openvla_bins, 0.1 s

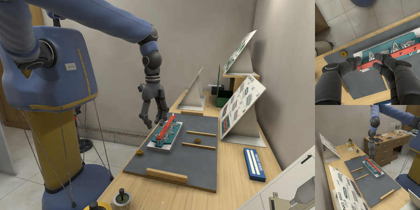R -13 76 772, 3 95 31, 70 -24 68, 32, tips 0 -28 177, 15 27 178, -15 26 179. Base. Camera 428, -2 -95 -31

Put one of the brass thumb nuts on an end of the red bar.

122 132 120 128 101 120 54 128 128 128 128 128 128 128 128 128 128 128 128
